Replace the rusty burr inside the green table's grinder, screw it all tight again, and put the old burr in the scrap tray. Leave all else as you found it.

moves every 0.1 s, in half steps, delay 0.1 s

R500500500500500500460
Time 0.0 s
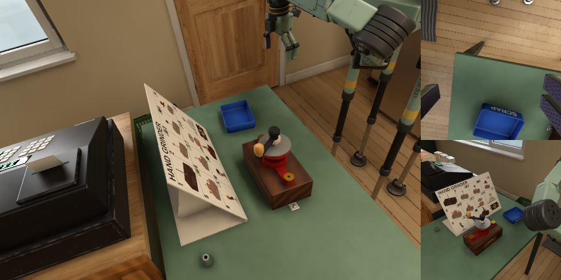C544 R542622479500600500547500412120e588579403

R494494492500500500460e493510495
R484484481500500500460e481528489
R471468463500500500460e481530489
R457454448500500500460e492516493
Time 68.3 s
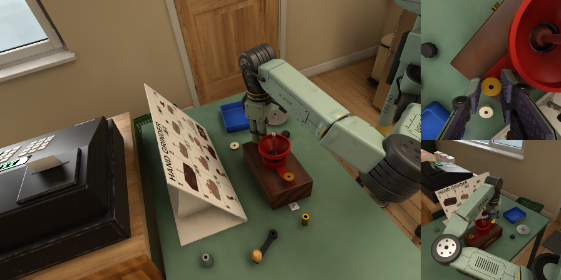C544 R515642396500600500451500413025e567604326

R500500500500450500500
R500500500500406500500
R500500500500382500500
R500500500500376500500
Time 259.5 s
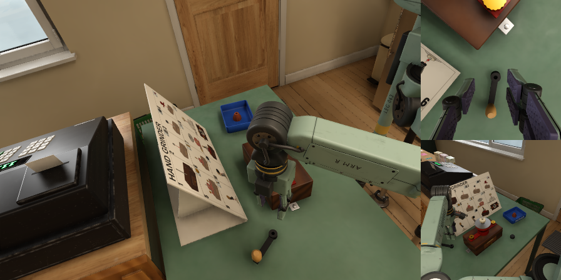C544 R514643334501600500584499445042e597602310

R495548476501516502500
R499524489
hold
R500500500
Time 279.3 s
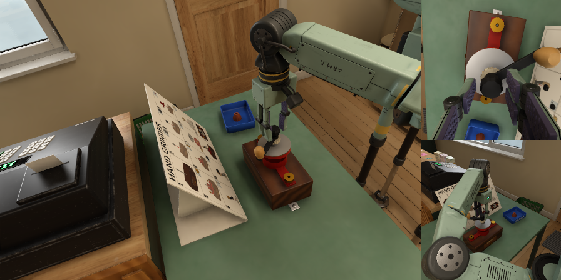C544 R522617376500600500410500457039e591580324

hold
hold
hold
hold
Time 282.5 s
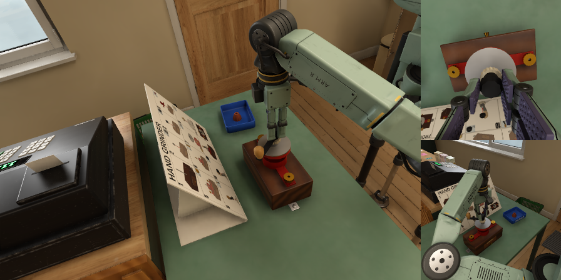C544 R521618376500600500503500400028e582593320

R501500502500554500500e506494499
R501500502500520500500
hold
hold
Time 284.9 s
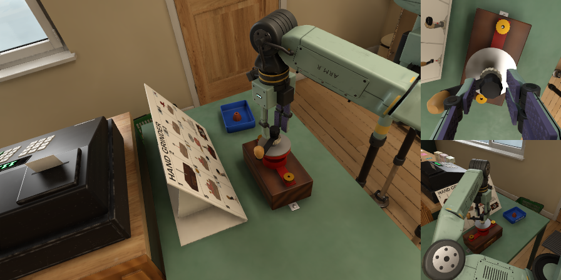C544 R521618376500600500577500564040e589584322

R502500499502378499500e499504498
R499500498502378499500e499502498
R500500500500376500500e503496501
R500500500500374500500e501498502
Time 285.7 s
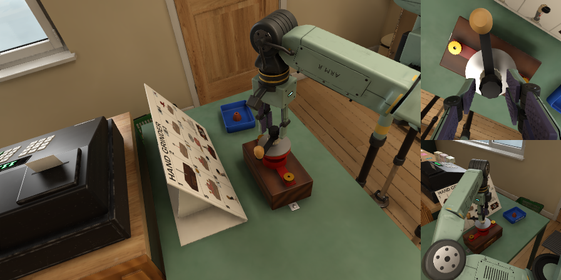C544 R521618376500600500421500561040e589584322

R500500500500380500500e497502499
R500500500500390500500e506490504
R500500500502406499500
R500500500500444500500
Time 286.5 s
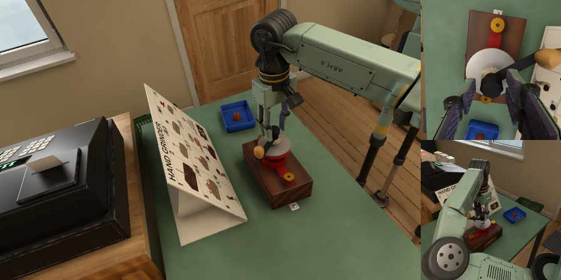C544 R522618376500600500410500456040e591580324

hold
hold
hold
hold
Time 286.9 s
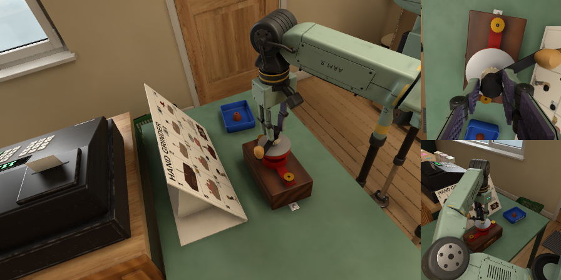C544 R522618376500600500410500456029e591580324

hold
hold
hold
R500500500500506500500
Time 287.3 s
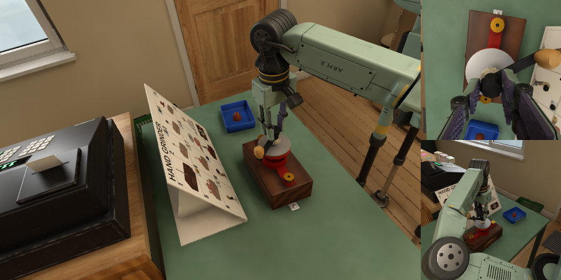C544 R522618376500600500410500456028e591580324

R500500500500538500500
R500500500500572500500e474540484
R500500500500600500500
R500500500500614500500
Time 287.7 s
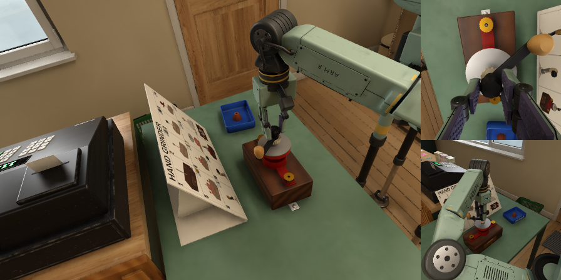C544 R522618376500600500401500490028e589583322

R500500500500622500500
R500500500500624500500e479532494
R500500500500626500500e497506499
R500500500500624500500e504494500
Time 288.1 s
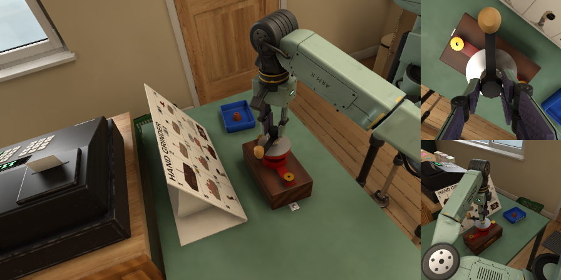C544 R522618376500600500429500570028e582593320

R500500500500624500500e499502498
R500500500500624500500e497504499
R500500500500624500500e500500500
R500500500500622500500e500502500
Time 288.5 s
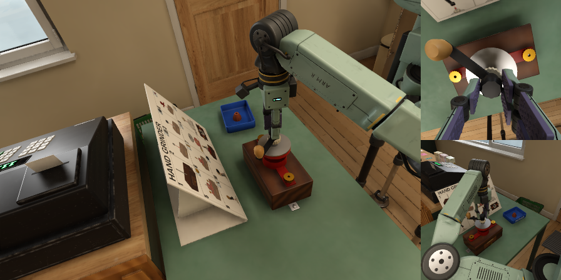C544 R521618376500600500510500600028e582593320

R500500500500624500500e497504499
R500500500500626500500e500500500
R500500500500624500500e505490502
R500500500500624500500e503496501
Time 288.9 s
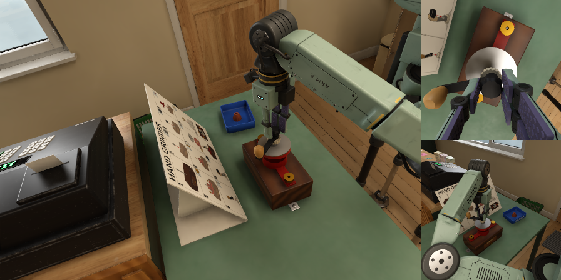C544 R521618376500600500584500554028e582593320

R500500500500622500500e498502501
R500500500500622500500e500500500
R500500500500624500500e500500500
R500500500500622500500e497504499
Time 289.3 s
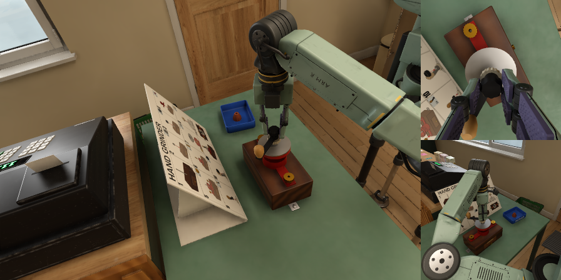C544 R521618376500600500595500469028e582593320

R500500500500622500500e500502500
R500500500501624502500e502498499
R500500500501624502500e499504498
R500500500501620502500e499504498
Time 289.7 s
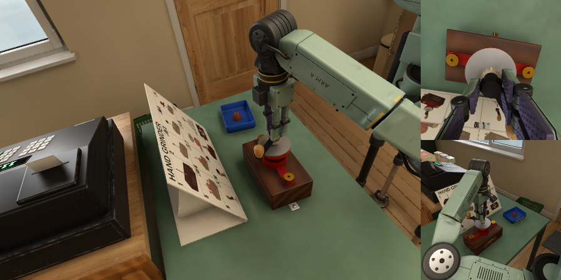C544 R521618376501600500535500406028e582593320

R500500500501610502500
R500500500500592500500e483526497
R500500500500556500500
hold
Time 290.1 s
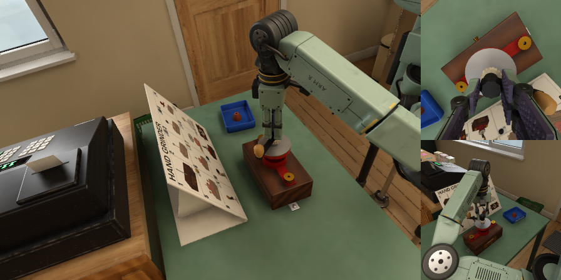C544 R522618376500600500464500407028e580596320

hold
hold
R500500500500500500514
R500500500500500500512
hold
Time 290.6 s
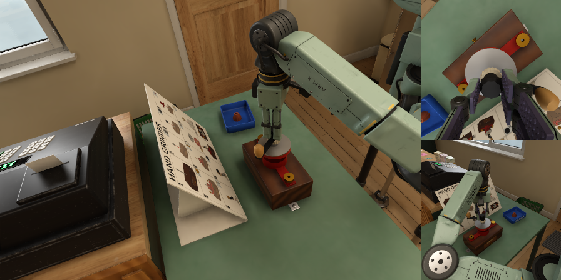C544 R522618376500600500460500408029e579597320

hold
hold
hold
R500500500500480500500
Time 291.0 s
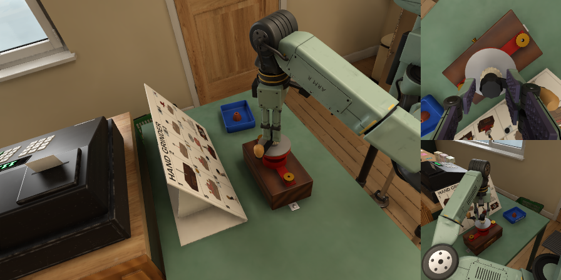C544 R522618376500600500460500408040e579597320

R500500500500446500500
R500500500500414500500
R500500500500390500500
R500500500500380500500e541442511
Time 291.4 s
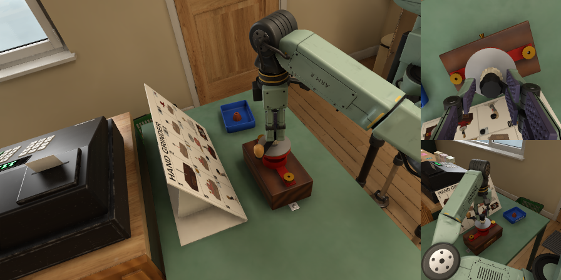C544 R522618376500600500504500400040e582593320

R500500500500378500500e531458509
R500498500501378502500e516478505
R497500499501374502500e508492503
R499500498500378500500e503498501
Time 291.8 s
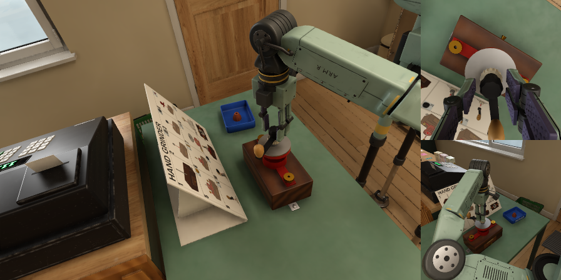C544 R521618376500600500580500441040e588584322

R500500500502378499500e496506497
R500500500500376500500e502500499
R500500500500378500500e503498501
R502500499500376500500e502500499
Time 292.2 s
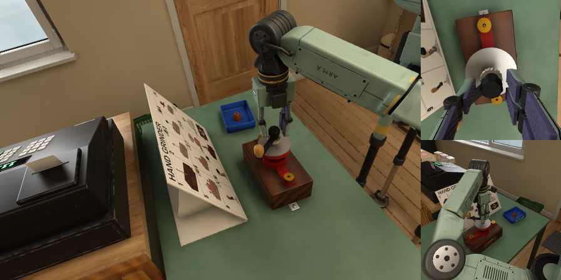C544 R521618376500600500597500526040e588584322

R499500498500378500500e501502497
R499500498500378500500e498504496
R500500500500376500500e503498501
R503500501500376500500e503498501
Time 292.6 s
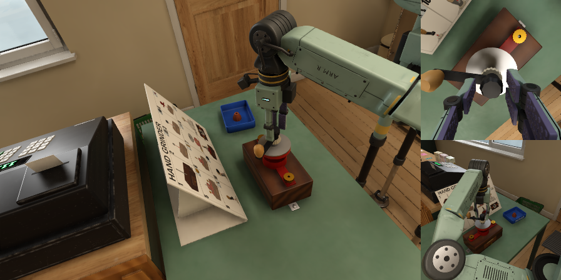C544 R521618376500600500541500591040e588584322

R502500499500376500500e499504498
R500500500500378500500e499502498
R500500500500378500500e500500500
R501500502500378500500e503496501
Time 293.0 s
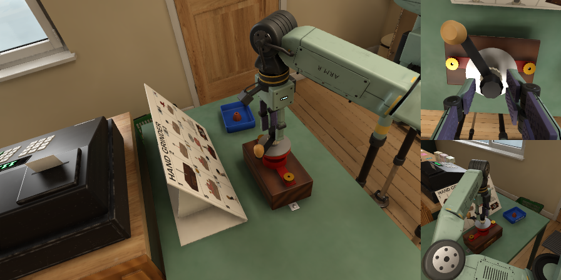C544 R522618376500600500455500589040e589584322

R500500500500374500500e500500500
R500500500500376500500e497504499
R500500500500376500500e500502500
R501500502500382500500e503496501
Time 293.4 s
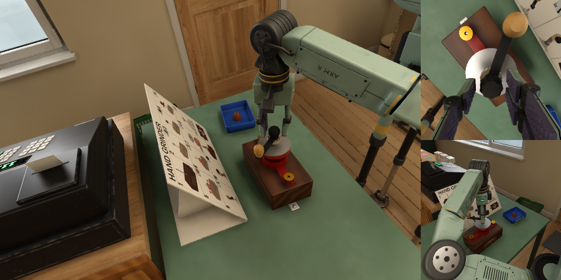C544 R522618376500600500402500521040e589584322

R501500502500396500500
R500500500500426500500
R500500500500462500500
hold
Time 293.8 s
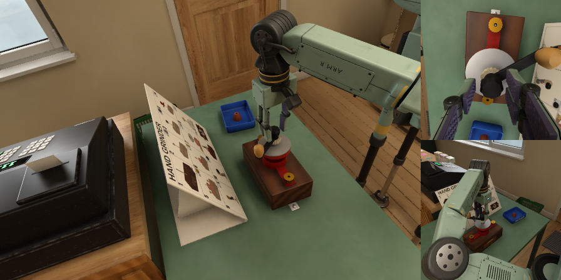C544 R522618376500600499409500458040e591580324

hold
hold
R500498500500500500460
hold
hold
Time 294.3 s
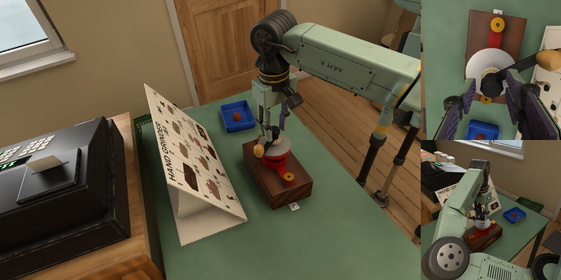C544 R522618376500600500410500456038e592579324

hold
hold
hold
hold
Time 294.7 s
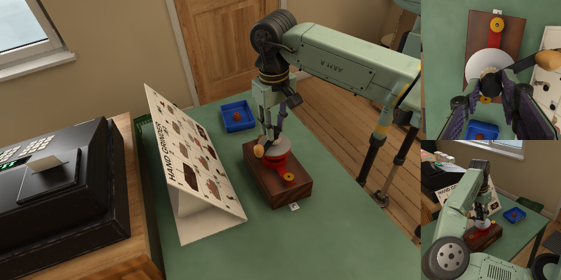C544 R522618376500600500410500456029e592579324

hold
R500500500500518500500
R502500499500548500500e482530486
R502500499500578500500
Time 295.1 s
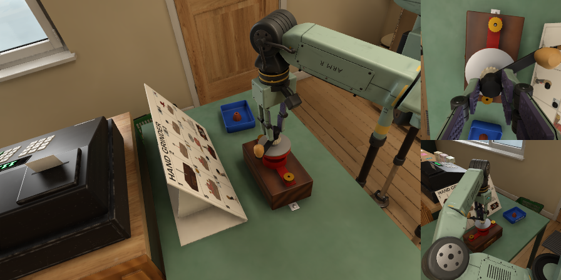C544 R522618376500600500406500465028e591580324

R502500499500602500500
R500500500500618500500
R500500500500624500500e471544490
R500500500500626500500e482526495
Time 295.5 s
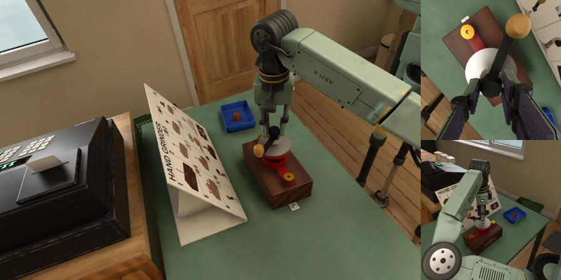C544 R522618376500600500408500538028e585589321

R499500498500624500500e495510498
R499500498500622500500e500500500
R499500498500622500500e500500500
R500500500500622500500e496504500
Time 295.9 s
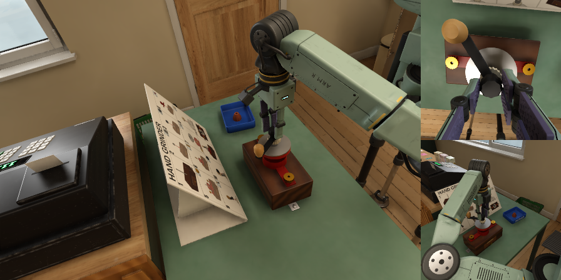C544 R522618376500600500471500596028e583593320

R500500500500626500500e498500501
R498500501500624500500e505492502
R498500501498624501500e503496501
R498500501498624501500e497504499
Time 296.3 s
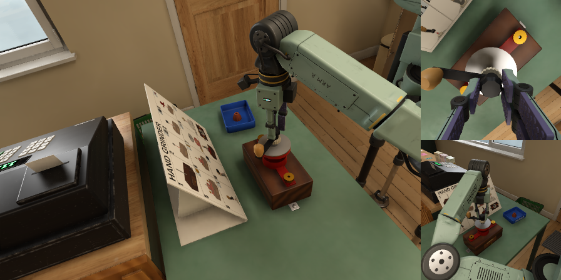C544 R522618376500600500557500582028e583593320

R498500501498624501500e500498500
R498500501498624501500e503496501
R498500501498626501500e498502501
R499500503501626502500e500502500
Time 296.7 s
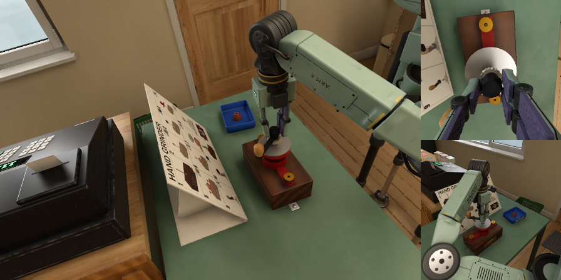C544 R521618376501600500600499507028e582593320

R501500502501624502500e502498499
R501500502501622502500e499502498
R501500502501626502500e497506499
R501500502501628502500e502500499
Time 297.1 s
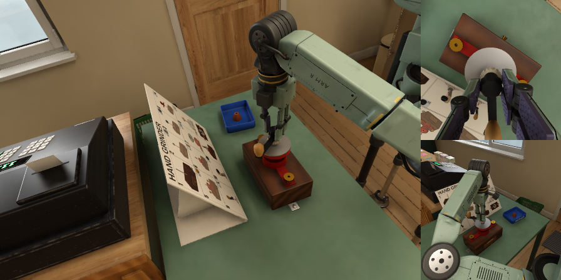C544 R521618376501600500568500427028e582593320

R501500502501624502500e507492501
R501500502501616502500e502500499
R500502500500600500500
R498502501500572500500
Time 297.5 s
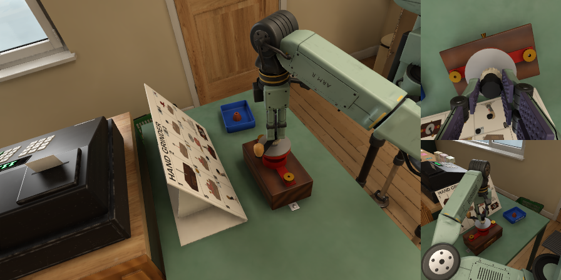C544 R522618376500600500493500400029e583593320

R500502500499536498500
hold
R500500500500504500500
hold
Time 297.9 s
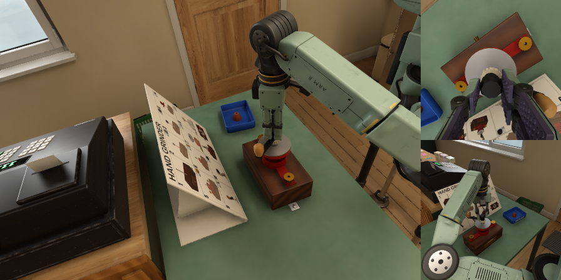C544 R522618376500600500470500405028e580596320

hold
R500500500500502500540
R500498500500502500540
R500498500500502500540
R500494500500502500540
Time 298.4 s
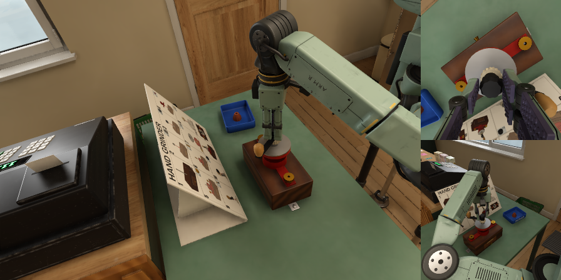C544 R522618376500600500469500405035e580596320

R500484500500500500540
R504468503500500500540
R519450506500500500540e512466510
R539438512500500500540e529450510
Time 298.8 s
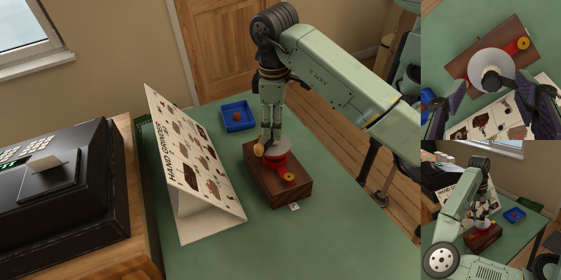C544 R522613377500600500469500405069e580594321

R568440520498500501540e545450505
R587454527500500500538e553460499
R593468530e551472495
R589480527e546482493
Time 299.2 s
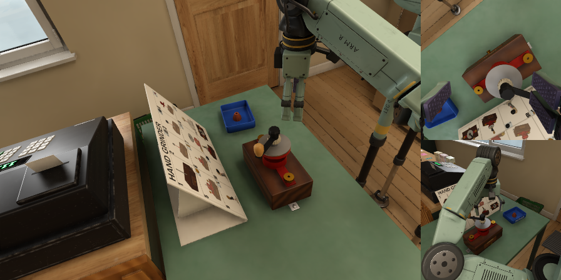C544 R537602381499600500469500405104e588585322

R571496521
R546506513
R523508506
hold
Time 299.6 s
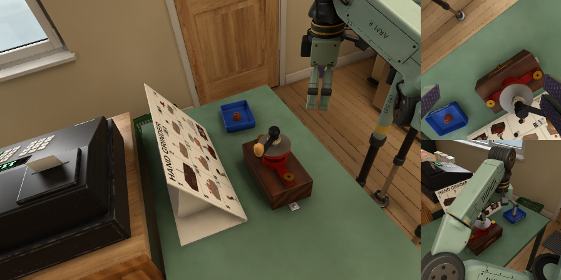C544 R550601385499600500469500405120e596583320

hold
hold
hold
hold
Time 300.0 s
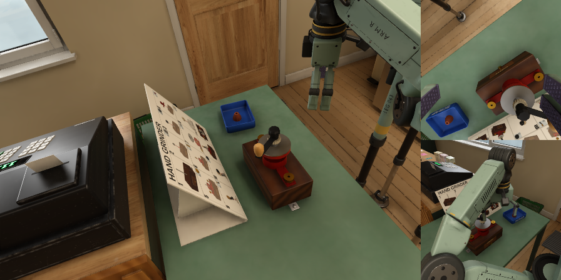C544 R550601385500600500469500405120e596583320

hold
hold
hold
hold
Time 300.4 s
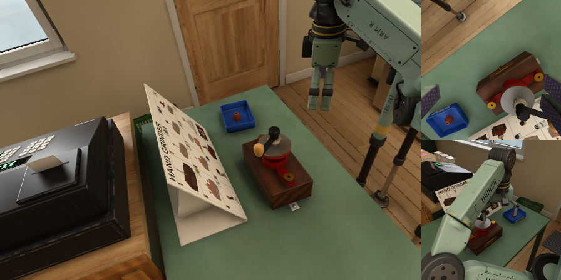C544 R550601385500600500469500405120e596583320

hold
hold
hold
hold
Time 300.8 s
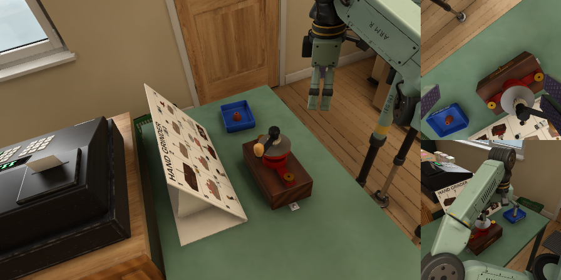C544 R550601385500600500469500405120e596583320

done
